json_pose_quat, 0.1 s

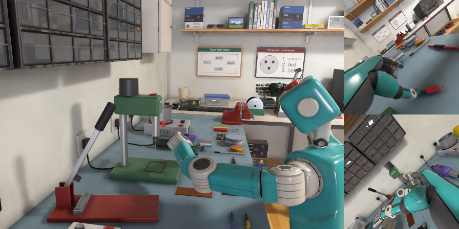R 316 -95 341, -12 99 11, 98 13 -11, 63, tips 10 -8 81, 14 69 82, 3 70 83, -8 70 80, -19 69 68. L 487 62 60, -1 -52 -85, -58 70 -42, 30, tips 10 -4 82, 10 -58 83, 4 -29 49, -7 -26 44, -14 -26 39. Camera -302 754 455, 80 -56 -22, -57 -82 1
{"right": {"position": [0.316, -0.095, 0.341], "rotation": [0.584, -0.470, -0.475, -0.462], "gripper": 0.063, "thumb": [0.010, -0.008, 0.081], "index": [0.014, 0.069, 0.082], "middle": [0.003, 0.070, 0.083], "ring": [-0.008, 0.070, 0.080], "little": [-0.019, 0.069, 0.068]}, "left": {"position": [0.487, 0.062, 0.060], "rotation": [0.085, 0.293, -0.917, 0.258], "gripper": 0.030, "thumb": [0.010, -0.004, 0.082], "index": [0.010, -0.058, 0.083], "middle": [0.004, -0.029, 0.049], "ring": [-0.007, -0.026, 0.044], "little": [-0.014, -0.026, 0.039]}}

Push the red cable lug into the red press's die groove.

{"right": {"rotation": [0.584, -0.469, -0.475, -0.462]}, "left": {"position": [0.488, 0.061, 0.051], "rotation": [0.090, 0.297, -0.920, 0.238], "gripper": 0.019, "thumb": [0.010, -0.012, 0.082], "index": [0.010, -0.050, 0.083], "middle": [0.004, -0.029, 0.050]}}
